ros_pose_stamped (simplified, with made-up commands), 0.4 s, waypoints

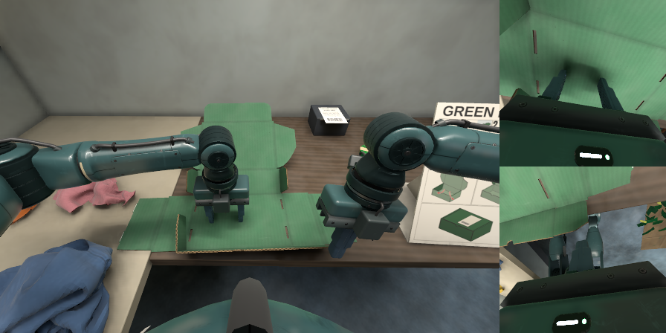R 290 -153 89, -19 15 -97, -1 -99 -15, 0. L 409 57 15, 1 0 -100, 4 -100 0, 59. Base. Head 0 42. Camera 111 0 445, 74 0 -67, 0 -100 0
right_pose: {position: {x: 0.2898, y: -0.1529, z: 0.0892}, orientation: {x: -0.993, y: -0.004, z: 0.096, w: 0.075}}
right_gripper: {position: 0.0000}
left_pose: {position: {x: 0.4089, y: 0.0572, z: 0.0148}, orientation: {x: 1.000, y: 0.018, z: 0.004, w: 0.001}}
left_gripper: {position: 0.0592}
base: {forward: 0.0000, left: 0.0000, turn_left: 0.000}
head: {pan: 0.000, tilt: 0.733}

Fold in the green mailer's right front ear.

right_pose: {position: {x: 0.2869, y: -0.1527, z: 0.0828}, orientation: {x: -0.992, y: -0.008, z: 0.105, w: 0.072}}
left_pose: {position: {x: 0.4087, y: 0.0579, z: 0.0020}, orientation: {x: 1.000, y: 0.017, z: 0.001, w: 0.004}}
left_gripper: {position: 0.0591}
base: {forward: 0.0000, left: 0.0001, turn_left: 0.000}
head: {pan: 0.002, tilt: 0.731}
